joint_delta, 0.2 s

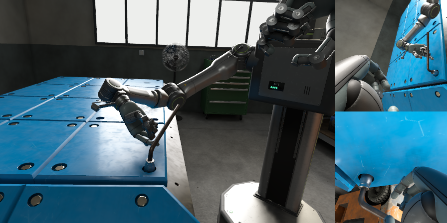R joints 52 29 52 86 -110 120, 753 -226 120, 4 100 4, -32 6 -94, 25, tips 20 34 128, 18 101 148, 7 52 88, -12 48 78, -25 46 71. L joints 76 27 65 78 -95 -68, 809 139 380, 46 -31 -84, 16 95 -26, 19, tips 20 -30 128, 20 -82 130, 7 -52 88, -12 -48 78, -26 -47 71. Torso joints 599. Camera 1207 260 398, -70 -65 -29, -69 73 4

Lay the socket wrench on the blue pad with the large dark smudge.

R501500491504499496496t500500500i500490485m500500500r500500500l500500500 L500500500500500500501t500501500i500500500m500500500r500500500l500500500
